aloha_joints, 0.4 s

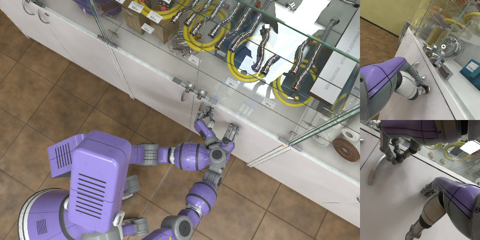R joints 84 -7 -83 30 -141 -25 -157, 640 202 205, 41 63 -66, 50 44 74, 96, tips 15 -12 123, 21 106 124, 4 106 125, -12 106 121. L joints 66 0 -20 71 115 113 -21, 577 303 310, 55 72 -42, 78 -62 -4, 0, tips 15 -41 123, 22 -54 126, 1 -56 126, -13 -48 121. Torso joints 276. Camera 360 -31 1678, 6 23 -97, 97 -25 0
[1.158, -0.004, -0.342, 1.242, 2.013, 1.971, -0.367, 0.00, 0.015, -0.041, 0.123, 0.022, -0.054, 0.126, 0.001, -0.056, 0.126, -0.013, -0.048, 0.121, 1.471, -0.121, -1.447, 0.528, -2.453, -0.441, -2.738, 1.00, 0.015, -0.012, 0.123, 0.021, 0.106, 0.124, 0.004, 0.106, 0.125, -0.012, 0.106, 0.121, 0.276]

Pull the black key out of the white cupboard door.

[1.178, -0.020, -0.342, 1.207, 2.018, 1.959, -0.353, 0.00, 0.019, -0.073, 0.106, 0.018, -0.028, 0.112, 0.005, -0.037, 0.116, -0.013, -0.049, 0.121, 1.493, -0.146, -1.484, 0.483, -2.461, -0.444, -2.681, 1.00, 0.015, -0.012, 0.123, 0.021, 0.106, 0.124, 0.003, 0.124, 0.122, -0.012, 0.106, 0.121, 0.276]
